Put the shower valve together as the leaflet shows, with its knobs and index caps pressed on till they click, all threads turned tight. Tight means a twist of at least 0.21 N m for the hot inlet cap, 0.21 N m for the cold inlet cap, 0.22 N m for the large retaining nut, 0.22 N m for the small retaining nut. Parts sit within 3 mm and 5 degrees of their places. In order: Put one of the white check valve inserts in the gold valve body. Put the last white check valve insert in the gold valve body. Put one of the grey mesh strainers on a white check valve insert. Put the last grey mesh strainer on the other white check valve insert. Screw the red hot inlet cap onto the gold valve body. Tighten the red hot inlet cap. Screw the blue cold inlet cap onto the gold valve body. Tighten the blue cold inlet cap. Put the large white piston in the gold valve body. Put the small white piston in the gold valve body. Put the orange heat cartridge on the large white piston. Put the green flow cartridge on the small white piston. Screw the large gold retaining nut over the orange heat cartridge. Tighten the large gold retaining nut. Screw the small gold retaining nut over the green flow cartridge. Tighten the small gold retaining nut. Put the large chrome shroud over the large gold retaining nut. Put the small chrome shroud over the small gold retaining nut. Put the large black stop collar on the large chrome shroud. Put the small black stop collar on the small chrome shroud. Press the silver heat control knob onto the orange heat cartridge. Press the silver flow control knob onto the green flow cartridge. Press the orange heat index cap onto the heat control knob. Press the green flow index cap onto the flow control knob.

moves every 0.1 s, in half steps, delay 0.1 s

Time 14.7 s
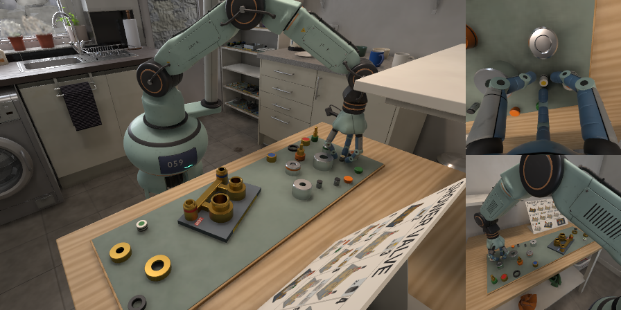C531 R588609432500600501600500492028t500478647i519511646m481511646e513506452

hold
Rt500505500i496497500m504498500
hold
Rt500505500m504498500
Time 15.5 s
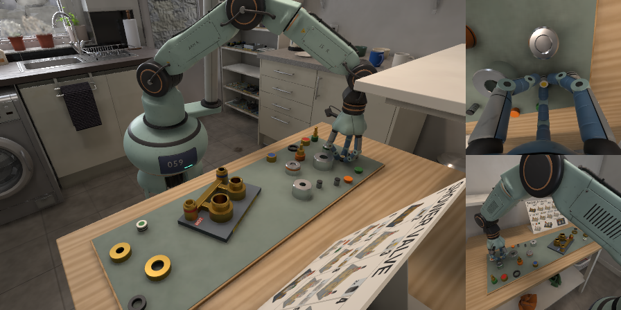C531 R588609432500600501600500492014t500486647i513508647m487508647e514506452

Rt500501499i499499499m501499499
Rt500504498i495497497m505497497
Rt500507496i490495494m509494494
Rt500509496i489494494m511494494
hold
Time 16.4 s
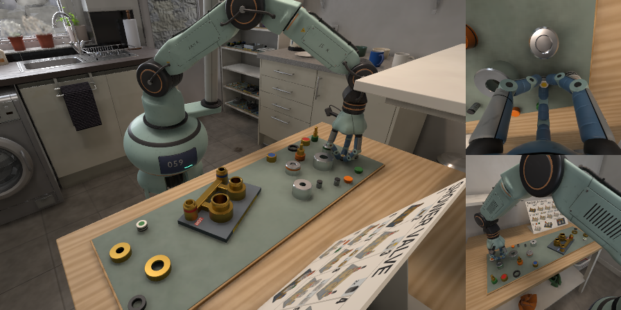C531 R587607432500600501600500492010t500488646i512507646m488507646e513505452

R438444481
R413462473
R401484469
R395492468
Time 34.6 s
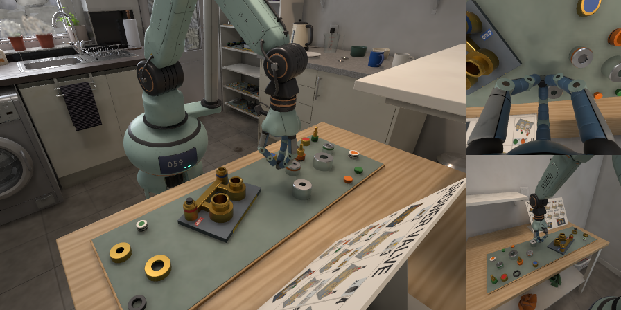C531 R529593401501600500600499506010t500486645i510506645m488507646e477478445

R403490504
R404490502
R402490501
R407494501
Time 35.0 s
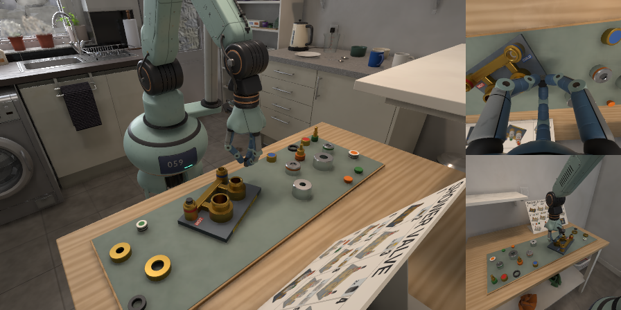C531 R508591402501600500600499506010t500486645i510505646m488507646e465472450

R427500502
R450504501
R476504499
hold
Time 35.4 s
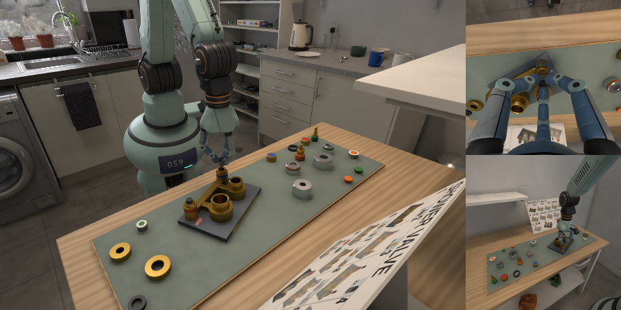C531 R493591402501600500600499506010t500486645i510505646m488507646e458468454

hold
hold
R504502502
R505506503
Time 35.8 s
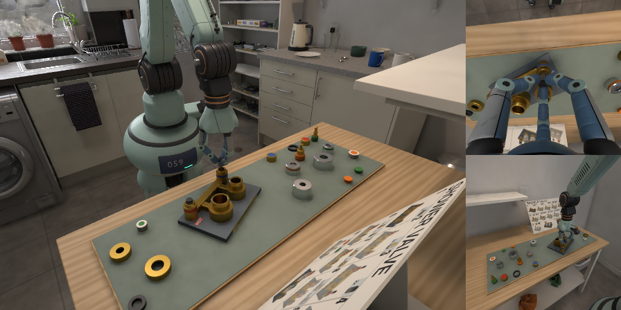C531 R493591402500600500600500506010t500486645i510505646m488507646e458468454

R504510502m509493495
R502510501
R500510500
R500512500
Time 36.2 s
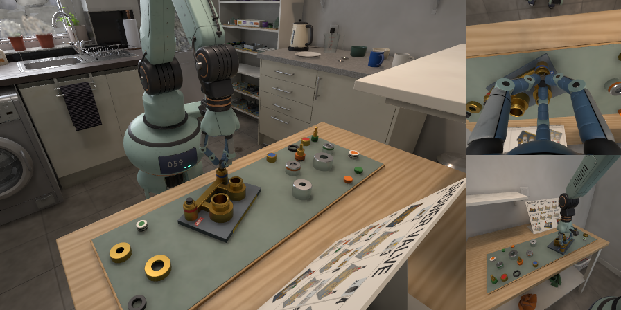C531 R494593403500600500600500506010t500486646i510505646m488506646e459469453

R500514500
R500512500t500506498i494496497m508496496
Rt500502499i498499499m503499499
Rt500499500i501501500m499501500
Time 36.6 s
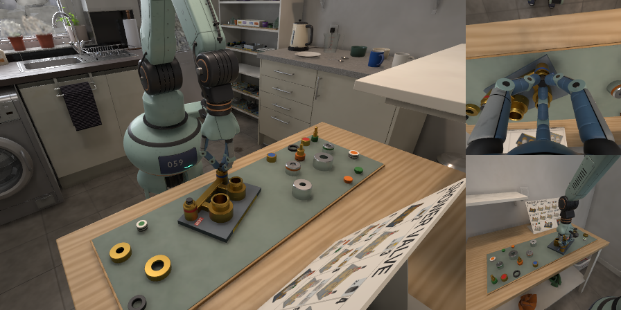C531 R494596403500600500600500506010t500486646i510505646m488506646e460470451

R500500500t500497500i503502500m497501500
Rt500495500i504502500m496502500
hold
Rt500498500i505503500m497502500
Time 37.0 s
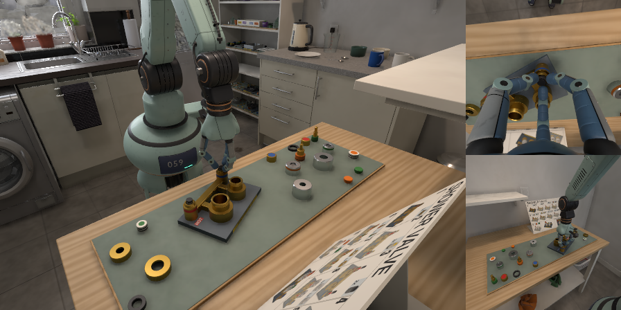C531 R494596403500600500600500506017t500482646i513507646m485508646e460470451

Rt500499500
Rm498502500
hold
Rt500499501
hold
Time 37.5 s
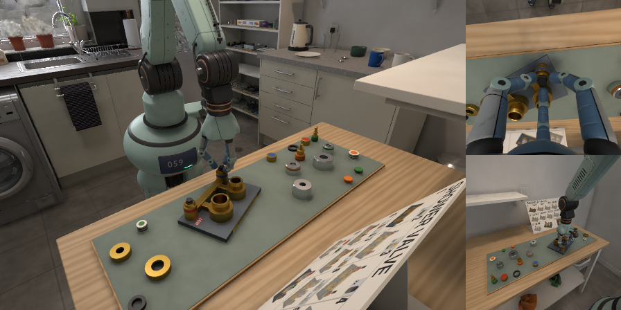C531 R494596403500600500600500506024t500480646i517510646m482510646e460470451

hold
R500480500t500490500i509505500m492505500
R506464505500498500500
R536474530500488500500
R568494556500478500500
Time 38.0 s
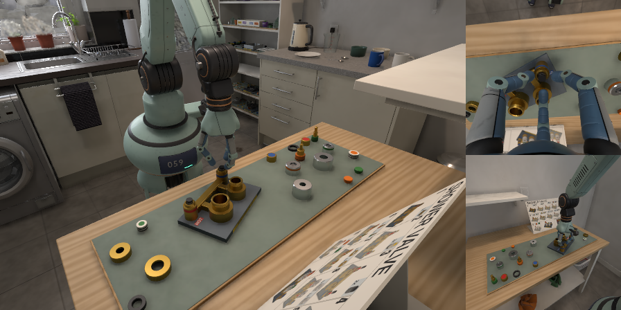C531 R494592403500600500600500507037t500472647i523513646m477513646e458469454

R581504565500474500500
R579506564500474500500
R577506565501474498500
R577506565501474498500
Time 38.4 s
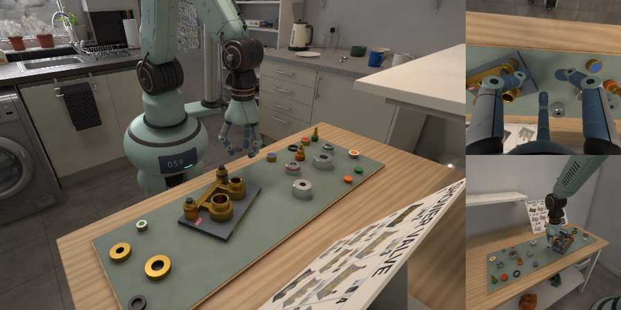C531 R510592416500600499597501524044t500469647i526515646m474515646e462469456

R575506564501474498500
R578506563503474499500
R578506563503474499500
R579508564501474498500
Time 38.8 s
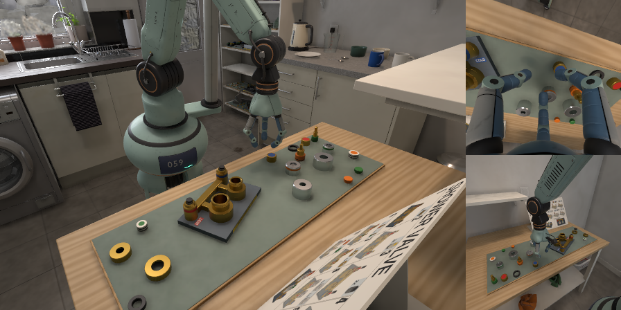C531 R527593430500600500590501543045t500469647i526515646m474515646e470471458

R578508563501474498500
R576510562501474498500
R574520561501474498500
R574528561500476500500
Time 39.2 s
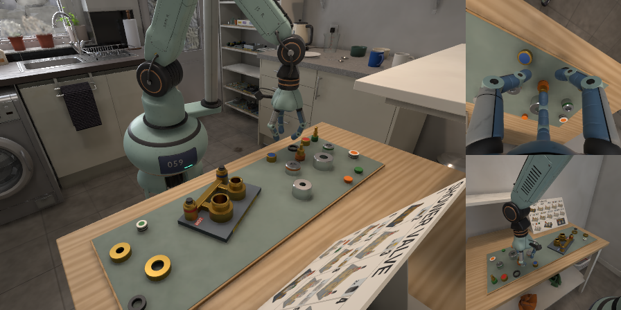C531 R544594444500600499580501560045t500469647i526515646m474515646e481475460

R572532560500476500500
R571532559501476498500
R556526547501482498500
R538518531501488498500
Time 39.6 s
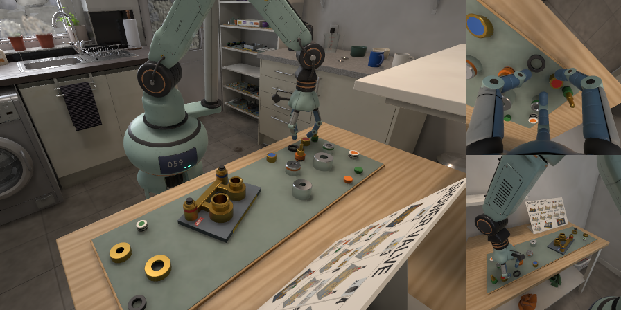C531 R560601457499600499568501574045t500469647i526515646m474515646e495482464

R519508515
R504502505501498498500
hold
hold
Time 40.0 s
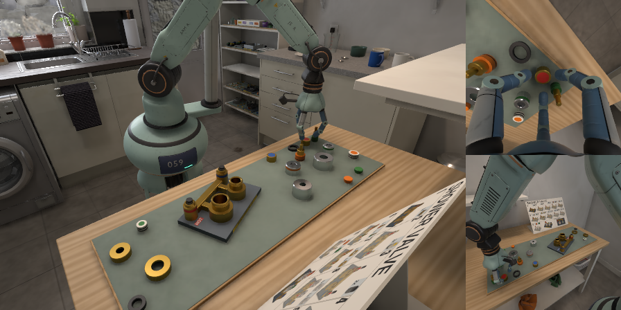C531 R566603462500600499563501578045t500469647i526515646m474515646e499485465

R501506498
R504514497
R503524499502500501500
R500530500503500499500
